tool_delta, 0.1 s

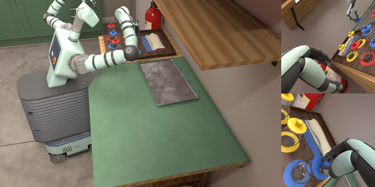R -47 779 1531, 0 100 -1, 79 0 62, 9, tips 13 29 104, 18 50 105, 3 51 105. L -394 721 1889, 41 91 -9, -88 42 20, 52, tips 13 -7 105, 18 -71 106, 4 -72 106. Base. Camera 943, 0 65 76, 100 0 0

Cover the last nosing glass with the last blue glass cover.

R508502504500500500491t500509497i500495498m501496499 L500500500500500500501t500500500i500500500m500500500 B500500500
